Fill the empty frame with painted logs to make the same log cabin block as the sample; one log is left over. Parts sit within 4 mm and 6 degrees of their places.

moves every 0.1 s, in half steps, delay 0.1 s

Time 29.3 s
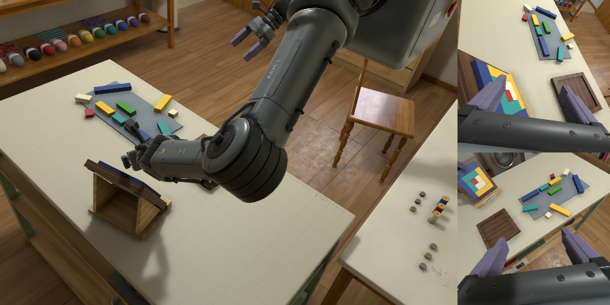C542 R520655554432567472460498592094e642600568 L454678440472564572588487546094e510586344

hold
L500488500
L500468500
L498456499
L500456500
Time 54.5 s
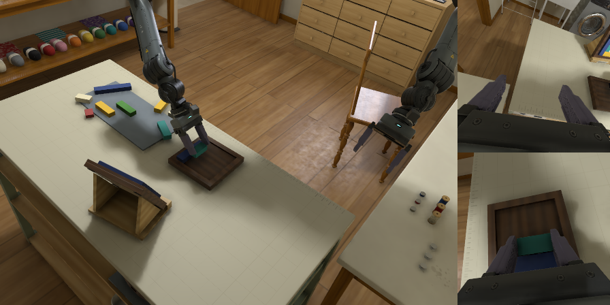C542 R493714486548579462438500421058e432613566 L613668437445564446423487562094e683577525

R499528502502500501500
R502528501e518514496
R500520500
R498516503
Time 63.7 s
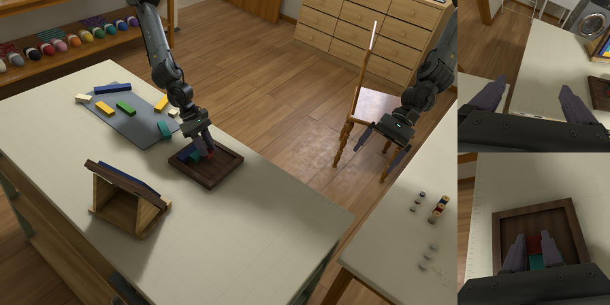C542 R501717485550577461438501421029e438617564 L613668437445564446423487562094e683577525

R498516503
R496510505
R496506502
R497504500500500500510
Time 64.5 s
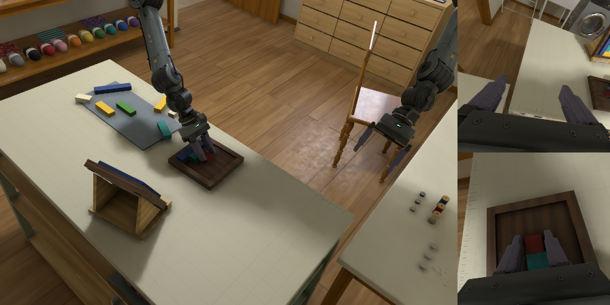C542 R500721485550577461438501421039e439618563 L613668437445564446423487562094e683577525

hold
hold
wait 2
R500486500
R499470502
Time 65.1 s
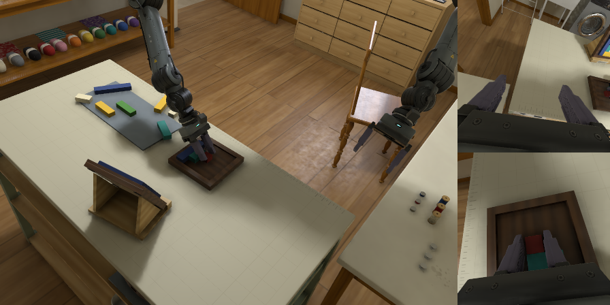C542 R500720485550577461438501421036e438617564 L613668437445564446423487562094e683577525

R484452508500508500500
R468440516500518500511
R437450533500536500500
R412468546500552500500
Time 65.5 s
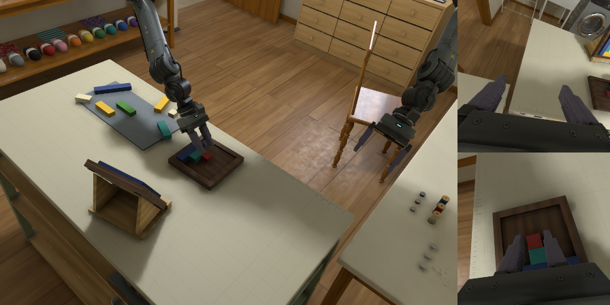C542 R495709487546577456430501428036e430611574 L613668437445564446423487562094e683577525

R396486557500560500500
R388496558498564499500
R387500560498566499500
R384502563499566502500
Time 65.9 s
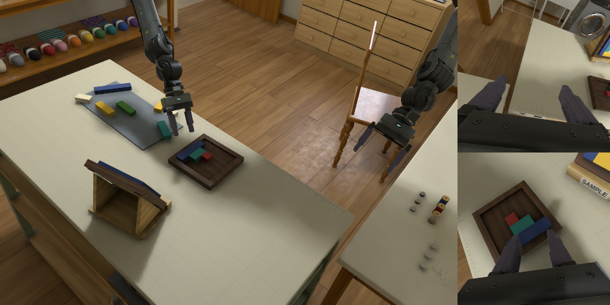C542 R469706501519578440404501472047e425602592 L613668437445564446423487562094e683577525

R384502563499564502500
R383502565499566502500e506478552
R385500566499566502500e509484544
R385502569499566502500e508484536
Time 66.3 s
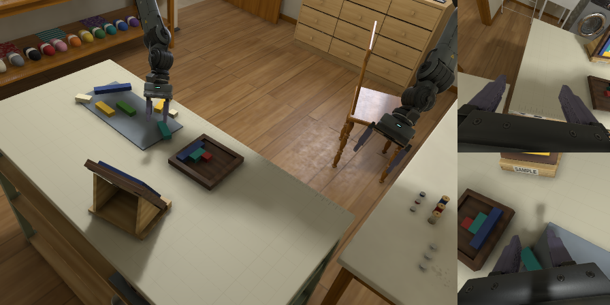C542 R446706512492577437401501515047e425597603 L613668437445564446423487562094e683577525

R382502569499566502500e507486530
R384502570502566501500
R386502574502566501500
R386502574500566503500
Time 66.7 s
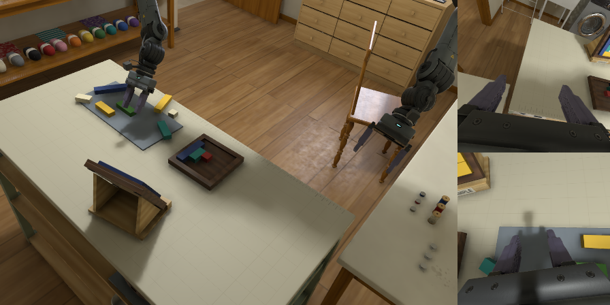C542 R418706529459577451424501565047e425593608 L613668437445564446423487562094e683577525

R388502575500566503500
R389502574502566501500
R390502575500566500500
R393502575502564501500e512506511
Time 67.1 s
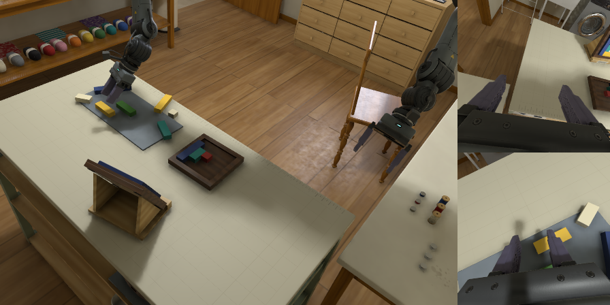C542 R396706542442577473458501591047e426592610 L613668437445564446423487562094e683577525

R400504572502562501500e518516509
R409508567502558501500e522526501
R421514558502550501500e524534491
R437520547500540500500
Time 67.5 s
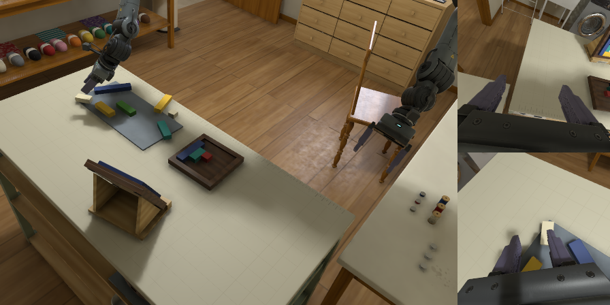C542 R374708557436577501502500600047e430597611 L613668437445564446423487562094e683577525

R463526529500526500500
R485524514
R498516503500502500500
hold
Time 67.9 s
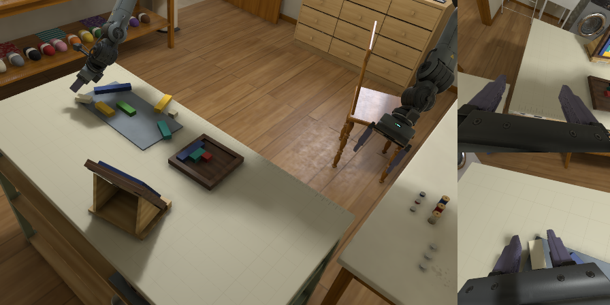C542 R367713563437577511518500598047e433602607 L613668437445564446423487562094e683577525

hold
hold
R500508500
R498518499
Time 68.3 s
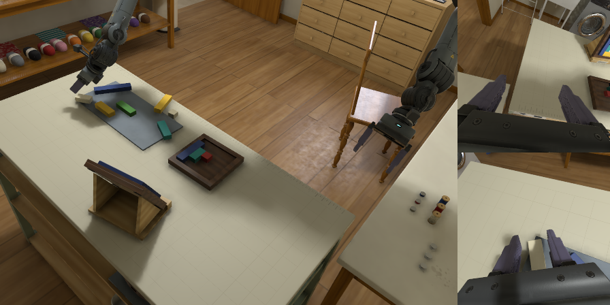C542 R367714563437577511518500598047e433603607 L613668437445564446423487562094e683577525

R501532496
R501540496501500498500
R501534496
R500522497
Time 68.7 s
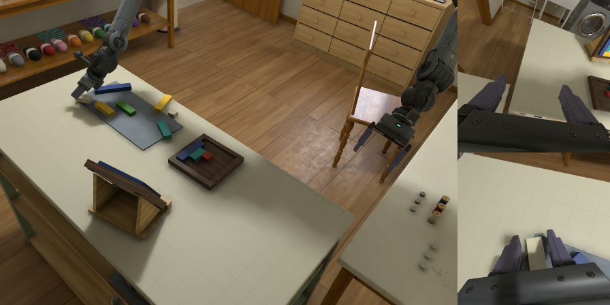C542 R367722562437577512518500598047e435608601 L613668437445564446423487562094e683577525

R500510500
hold
hold
R500500500500500500460
R500502500500500500460
